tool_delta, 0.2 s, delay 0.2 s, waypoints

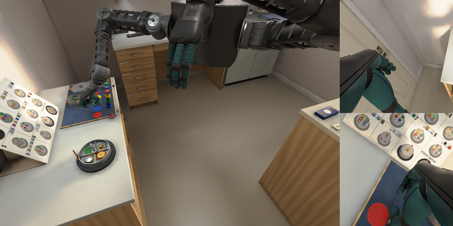R -471 609 750, -2 100 2, -96 -1 -28, 13, tips 17 26 106, 18 66 108, 6 43 74, -10 40 66. L 23 199 378, 0 100 0, 42 0 91, 96, tips 15 12 123, 21 -106 124, 4 -106 125, -13 -107 122. Base. Camera 1537, -3 67 75, 100 4 0

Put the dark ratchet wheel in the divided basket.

R408494512499502474497t500503500i500499500m500500501r500500500 L500500500500500500500 B500500500
